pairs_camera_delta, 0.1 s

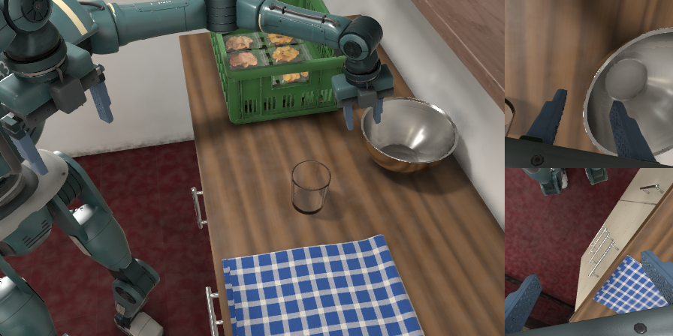R -250 -42 637, 1 66 75, 56 -63 54, 110. L 236 -103 972, 20 62 76, 97 -22 -8, 48. Camera 1701, -1 -66 -75

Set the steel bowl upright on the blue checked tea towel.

R: position x=+0 y=+0 z=+0 | L: position x=+8 y=+23 z=+20 rotation rx=+0.1 ry=+0.2 rz=+0.4 grip=-1
